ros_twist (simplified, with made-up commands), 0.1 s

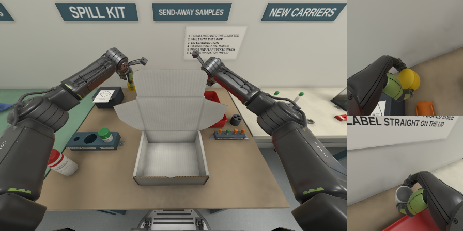R 727 -159 893, 34 31 -89, 68 -73 0, 43, tips 15 16 124, 24 73 125, 6 75 125, -10 43 56, -22 41 51. L 703 237 908, 10 3 -99, -96 -26 -10, 50, tips 15 -14 124, 24 -79 125, 6 -78 125, -10 -42 56, -22 -42 51. Base. Head 0 46. Camera 105 0 1275, 69 0 -72, 0 -100 0

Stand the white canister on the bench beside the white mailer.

right_twist: {linear: {x: -0.151, y: -0.073, z: 0.096}, angular: {x: -0.02, y: -0.01, z: 0.50}}
right_gripper: {position: 0.028}
right_thumb: {thumb_x: 0.000, thumb_y: 0.000, thumb_z: 0.000}
right_index: {index_x: 0.000, index_y: 0.000, index_z: 0.000}
right_middle: {middle_x: 0.000, middle_y: 0.000, middle_z: 0.000}
right_ring: {ring_x: 0.000, ring_y: 0.000, ring_z: 0.000}
right_little: {little_x: 0.000, little_y: 0.000, little_z: 0.000}
left_twist: {linear: {x: -0.106, y: 0.015, z: 0.196}, angular: {x: 0.00, y: 0.02, z: -0.56}}
left_gripper: {position: 0.035}
left_thumb: {thumb_x: 0.000, thumb_y: 0.000, thumb_z: 0.000}
left_index: {index_x: 0.000, index_y: 0.000, index_z: 0.000}
left_middle: {middle_x: 0.000, middle_y: 0.000, middle_z: 0.000}
left_ring: {ring_x: 0.000, ring_y: 0.000, ring_z: 0.000}
left_little: {little_x: 0.000, little_y: 0.000, little_z: 0.000}
cmd_vel: {linear: {x: 0.000, y: 0.000}, angular: {z: 0.00}}
head: {pan: 0.00, tilt: 0.00}
